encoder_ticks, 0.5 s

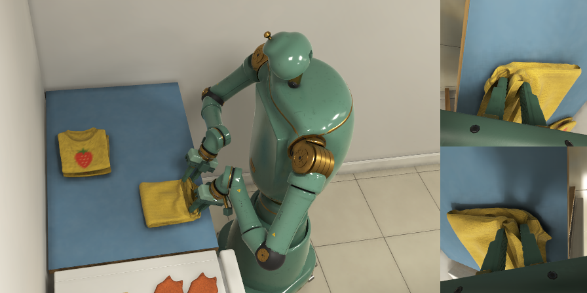R joints 39 23 -72 125 49 -116 27, 380 -27 40, 49 15 -86, -87 4 -49, 21. L joints 38 37 -71 132 48 -112 28, 379 108 38, 52 -9 -85, 86 9 51, 20. Torso joints 319. Base. Camera 694 1223 1620, -22 -65 -73, -97 21 10
2491,2305,1225,3467,2608,723,2354,21,2476,2463,1239,3554,2591,769,2368,20,319,0,0,2048

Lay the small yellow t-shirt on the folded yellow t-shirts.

2507,2290,1271,3458,2746,665,2358,38,2503,2464,1277,3552,2733,739,2363,38,319,0,0,2048
